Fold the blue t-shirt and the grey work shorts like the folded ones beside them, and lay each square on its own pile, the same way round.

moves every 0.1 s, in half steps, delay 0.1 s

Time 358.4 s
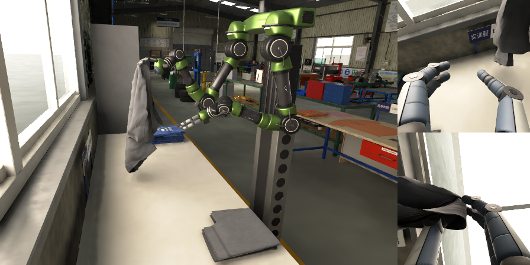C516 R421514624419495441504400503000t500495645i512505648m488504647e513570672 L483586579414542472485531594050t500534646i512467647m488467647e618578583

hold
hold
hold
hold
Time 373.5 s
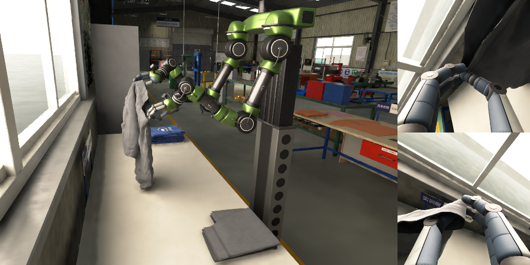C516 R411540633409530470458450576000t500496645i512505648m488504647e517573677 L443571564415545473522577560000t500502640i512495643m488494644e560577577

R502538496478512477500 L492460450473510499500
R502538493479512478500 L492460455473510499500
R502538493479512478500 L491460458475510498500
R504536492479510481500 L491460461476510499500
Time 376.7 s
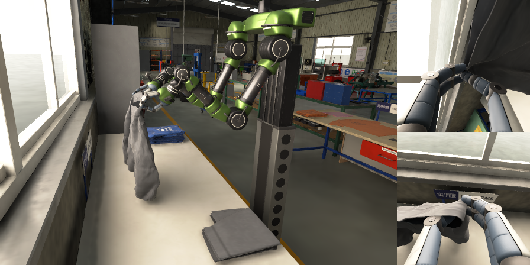C516 R412556629416547472462485591000t500496645i512505648m488504646e522575678 L438556548412538471530591528000t500502640i512496643m488495644e549572573

hold
hold
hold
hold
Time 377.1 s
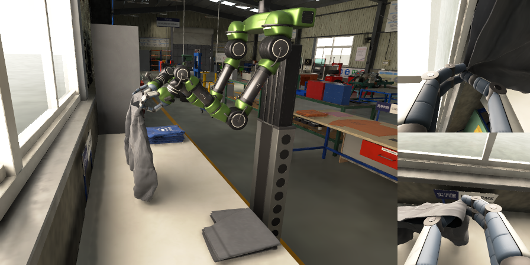C516 R412556629416547472462485591000t500496645i512505648m488504646e522575678 L438556548412538471530591528000t500502640i512496643m488495644e549572573

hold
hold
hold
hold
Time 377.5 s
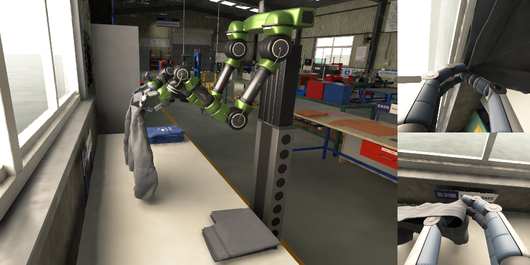C516 R412556629416547472462485591000t500496645i512505648m488504646e522575678 L438556548412538471530591528000t500502640i512496643m488495644e549572573

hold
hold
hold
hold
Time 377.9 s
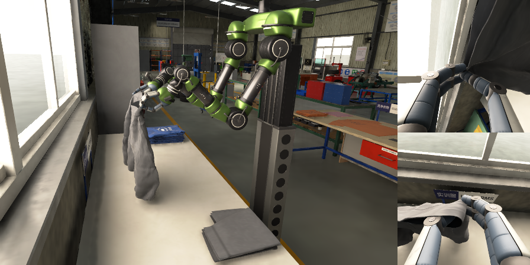C516 R412556629416547472462485591000t500496645i512505648m488504646e522575678 L438556548412538471530591528000t500502640i512496643m488495644e549572573

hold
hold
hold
R500498500499506498500 L500498497
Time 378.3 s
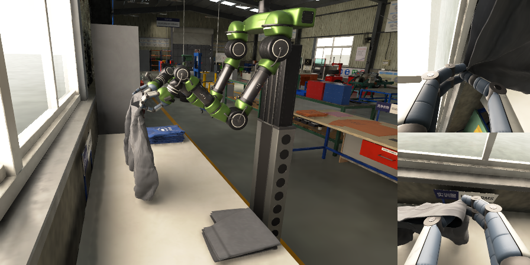C516 R412556629416547472462485591000t500496645i512505648m488504646e522575678 L438556548412538471530591528000t500502640i512496643m488495644e549572573

R496498498496512495500 L497500497500498500500
R490500498496518493500 L491500495502496499500
R486500496495522491500 L488500495500494497500
R483502496494526489500 L485500491500492497500
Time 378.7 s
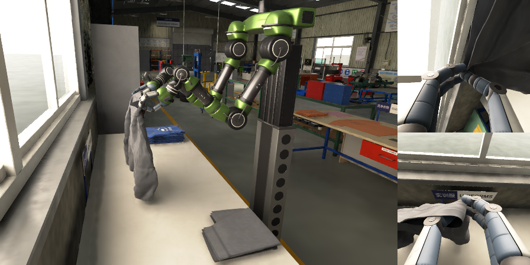C516 R410557629416549478468487594000t500496645i512505648m488504646e521575676 L437557548413539470530591529000t500502640i512496643m488495644e547571573

R482502494494528489500 L484500490500490497500
R479504494494532487500 L482502491502490496500
R479502494494534487500 L480502491502490496500
R476502493493536485500 L480502491502490496500
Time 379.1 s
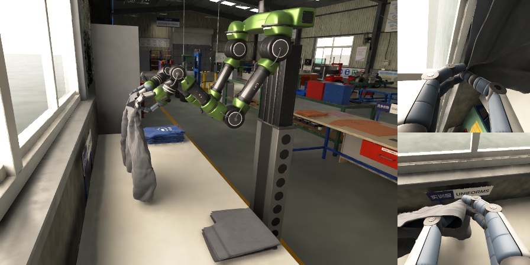C516 R406558628417555491484492598000t500496645i512505648m488504646e519573673 L433557546415541466531590531000t500502640i512496643m488495644e544570572

R476502493493536485500 L478500489502490496500
R476502493493536485500 L480502488502490496500
R476502493493536485500 L480500488502490496500i500516491
R478502495493534485500 L481502490502490499500
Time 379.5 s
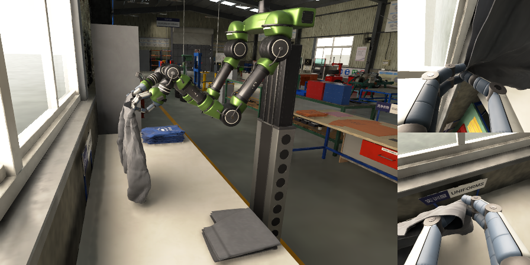C516 R403559627421561503501496600000t500496645i512504648m488504646e516571670 L430558544418543462531589534000t500502640i512496644m488495644e541568572

R478502495491534486500 L481502490502490499500
R479500497493532488500 L482500491500490497500
R483502496494528489500 L485500491502490496500
R485500497495524491500 L488500495
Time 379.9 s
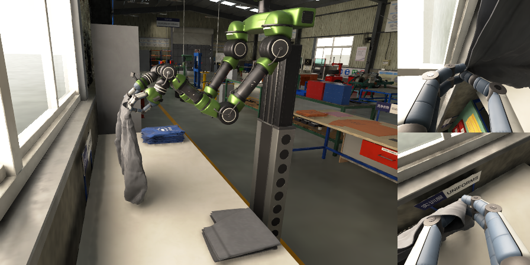C516 R399559627428568515520500598000t500496645i512504648m488504646e510567665 L426558542421545457530588536000t500502640i512496644m488495644e537565572

R489500499496520493500 L491500495502494499500
L495498497
hold
R501498502
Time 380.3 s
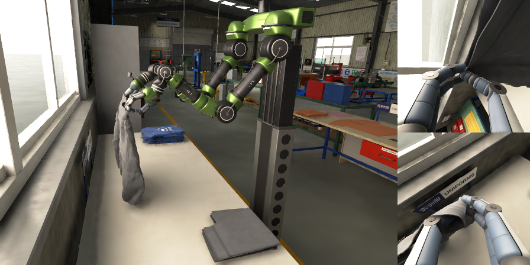C516 R397560626432571520529500596000t500496645i512504647m488504646e508565663 L424559542423546456530588538000t500502640i512496644m488495644e535564572

hold
R501498502500500500500
hold
hold
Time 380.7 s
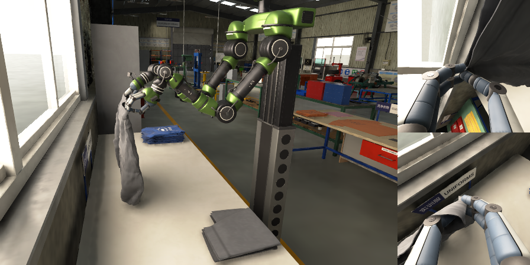C516 R397560626432571520529500596000t500496645i512504647m488504646e507565663 L424559542423546456530588538000t500502640i512496644m488495644e535564572

hold
R505510503 L506510501502500499500
R509524505 L510524502500500497500
R514538507500498500500 L514538501502500496500
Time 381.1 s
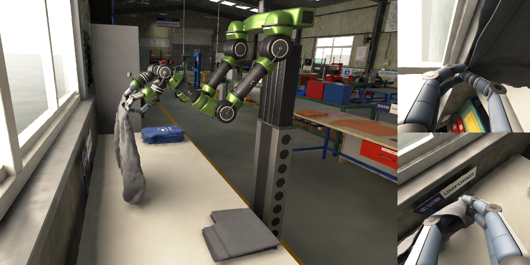C516 R397561626432571520529500596000t500496645i512504647m488504646e508565663 L425560542423546456531587538000t500502640i512496644m488495644e535564572

R516546507 L517546504502500496500
R520550509 L519550505503500495500
R522552508500498500500 L522554505503500495500
R526554510500496500500 L526556507503502495500
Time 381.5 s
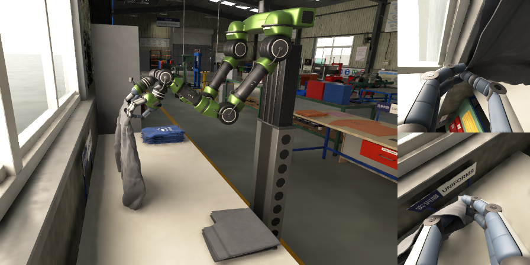C516 R399569627432571520528500596000t500496645i512504647m488504646e513568665 L427568542424549456533586539000t500502640i512496644m488495644e539566573

R530556511 L529556507503502495500
R534558513500496497500 L535556510503502495500
R538558515 L540558511503500495500
R542558517 L544558513504500492500
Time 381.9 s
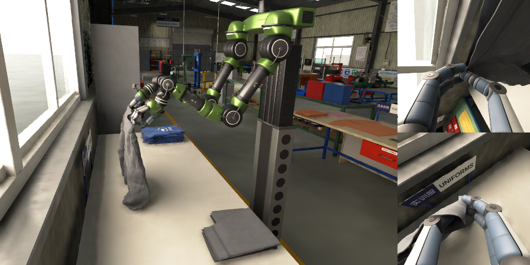C516 R404578628433572518527500596000t500496645i512504647m488504646e519572668 L431577544426552458536584540000t500502640i512496644m488495644e544570573

R548558517500496500500 L548558515504500492500
R551558518500496500500 L551558515504502492500
R552560519 L552558516505502493500
R552558519499496498500 L554560515505502493500
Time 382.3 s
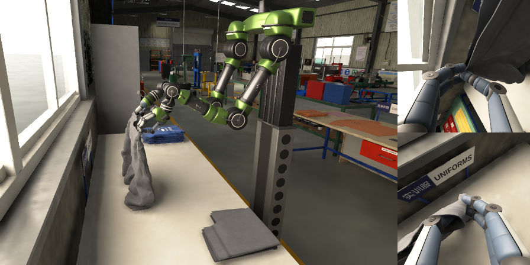C516 R410586631433572517525500597000t500496645i512504647m488504646e525575671 L438585546427555459539582542000t500502640i512496644m488495644e549572574

R554558518 L554558515505500493500
R554558518499496498500 L554558515504500492500
R555558520500496500500 L555558517504500492500
R555558520502496499500 L555558517504502492500
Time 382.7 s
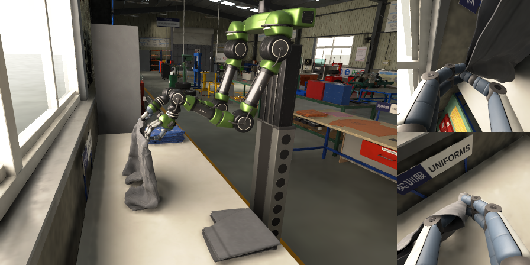C516 R419597633433573516523501597000t500496645i512504648m488504646e536580677 L446596549430560461543579544000t500502640i512496644m488495644e559577576

R555558520502496499500 L555556517505502493500
R555556520 L555554517505502493500
R555554520499496498500 L555554517505500493500
R555552520 L555552517504500492500
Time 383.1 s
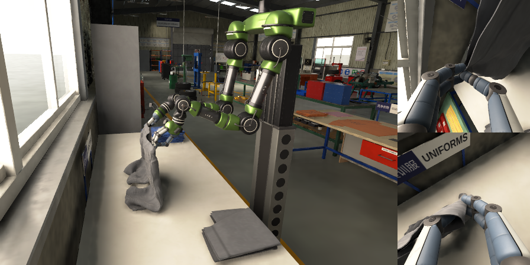C516 R426605636433573515522500598000t500496645i512504648m488504646e543581680 L454604551432563463546577545000t500502640i512495644m488495644e565579577

R553550521499496498500 L555550517504500492500
R552550519 L554548515
R551546518500496500500 L554546515505502493500
R551544518 L551544515505502493500
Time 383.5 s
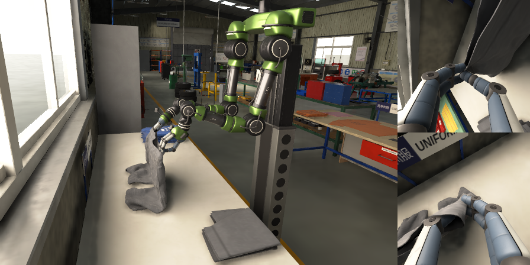C516 R434613639434574513520501598000t500496645i512504648m488504646e552582684 L461612554434566464549574546000t500502640i512495644m488495644e572581578

R550540516500496500500 L550542513
R547538516 L548540515503500495500
R544536516 L545536514503500495500
R541534515502498499500 L541532513503500495500
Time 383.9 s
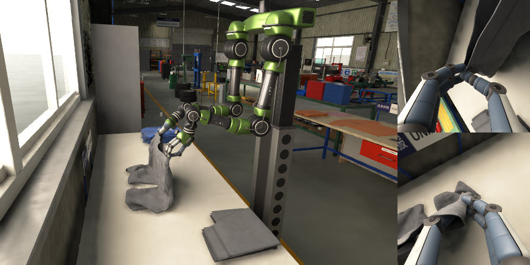C516 R441619641434574512518501598000t500496645i512504648m488504646e559582687 L469619556436569466551572547000t500502640i512495644m488495644e579582579

R537530514 L537528511
R529520510 L528520508502500496500
R518510506500498500500
hold
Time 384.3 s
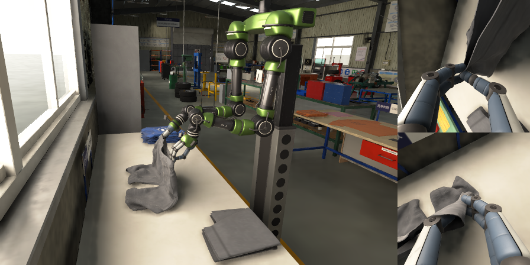C516 R446624643434574512518500598000t500496645i512504648m488504646e565582690 L474623558438571467553570548000t500501640i512495644m488495644e584582580

hold
hold
hold
hold
hold
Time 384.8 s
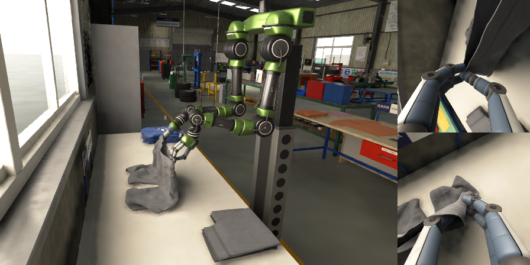C516 R447624643434574512517500598000t500496645i512504648m488504646e565582690 L474624558438571467553569548000t500501640i512495644m488495644e584582580

hold
L504498499 B493500500
B479500500
B464500501
B452500502
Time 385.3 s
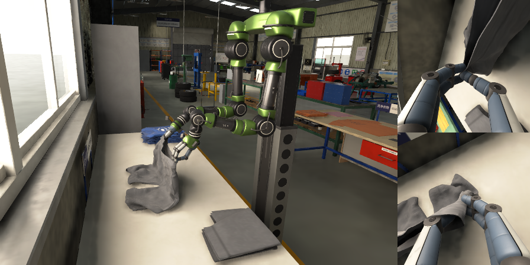C516 R452625644434575512517500598000t500496645i512504648m488504646e573582692 L480624560438571467554569549000t500501640i512495644m488495644e593582583

B445499502
B442499501
B445500501
B453500501
